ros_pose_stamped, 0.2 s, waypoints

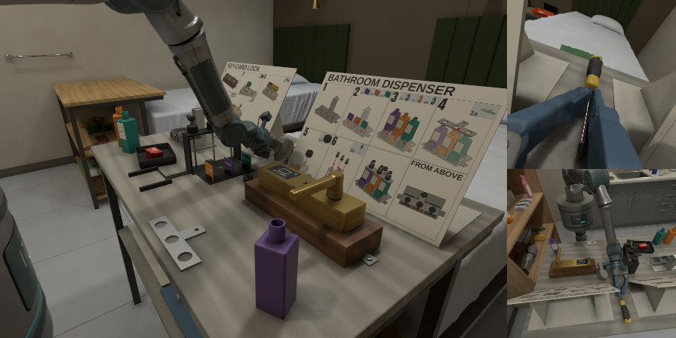R 856 133 29, 88 -11 -46, -10 -99 5, 4. Camera 195 -447 357, 60 69 -40, 75 -66 -2
pose: {position: {x: 0.8556, y: 0.1327, z: 0.0292}, orientation: {x: 0.853, y: -0.031, z: 0.519, w: 0.045}}
gripper: {position: 0.0040}

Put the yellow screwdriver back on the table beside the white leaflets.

pose: {position: {x: 0.8554, y: 0.1331, z: 0.0203}, orientation: {x: 0.852, y: -0.031, z: 0.520, w: 0.044}}
gripper: {position: 0.0001}
